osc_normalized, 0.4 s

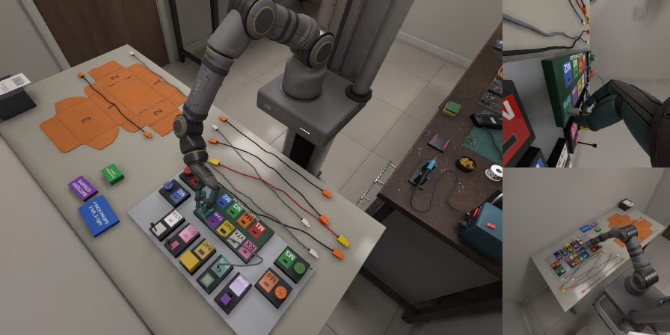R 575 67 50, 65 23 -72, -15 97 17, 5, tips 12 27 104, 13 52 105, 6 37 61. Base. Camera 747 357 696, -45 -36 -82, -67 74 5

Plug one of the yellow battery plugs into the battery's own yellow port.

[-0.012, -0.004, 0.016, 0.000, 0.000, 0.000, 0.84, -0.007, 0.016, -0.002, 0.004, -0.014, -0.004, 0.000, -0.003, 0.019, 0.000, 0.000, 0.000]
